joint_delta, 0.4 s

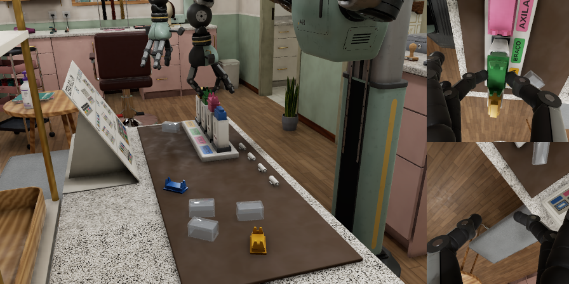R joints 124 40 -127 95 -74 24 85, 564 -298 980, 0 0 -100, 59 81 1, 45, tips 0 -32 145, 23 99 132, 0 30 147, -23 103 129. L joints 111 0 -110 94 -69 23 2, 463 -60 923, -6 0 -100, 100 -2 -6, 22, tips 0 19 144, 23 -78 145, 0 -21 147, -23 -78 145. Torso joints 685. Base. Camera 757 1137 1231, -24 -90 -37, -96 26 -3

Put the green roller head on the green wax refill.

R500500500500500500500501t500500500i500505496m500500500r500500500 L526510518502480527497518t500510501i500485491m500493500r500485491 B500500500
